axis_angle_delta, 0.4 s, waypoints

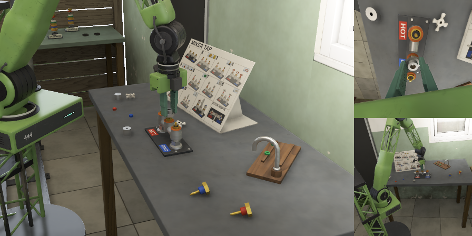R 623 106 90, 1 0 -100, 36 93 0, 28. Base. Camera 1212 -977 616, -42 81 -40, 89 46 0

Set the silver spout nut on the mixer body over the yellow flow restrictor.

position: 0.0 0.0 -1.0; gripper: 1.7
base: 0.0 0.0 0.0
